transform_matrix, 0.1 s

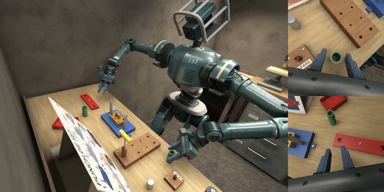R 454 -331 100, 57 25 -78, 40 -91 0, 25. L 403 243 51, 38 -45 -81, -76 -65 1, 47. Base. Camera 832 463 594, -60 -62 -50, -76 64 11
right matrix: 0.715 0.405 0.570 0.454 0.320 -0.915 0.248 -0.331 0.622 0.005 -0.783 0.100; gripper: 0.025
left matrix: 0.531 -0.756 0.382 0.403 -0.608 -0.654 -0.450 0.243 0.590 0.007 -0.808 0.051; gripper: 0.047
base: 0.000 0.000 0.000

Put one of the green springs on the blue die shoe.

left matrix: 0.531 -0.756 0.382 0.403 -0.608 -0.654 -0.449 0.243 0.590 0.007 -0.808 0.051; gripper: 0.010
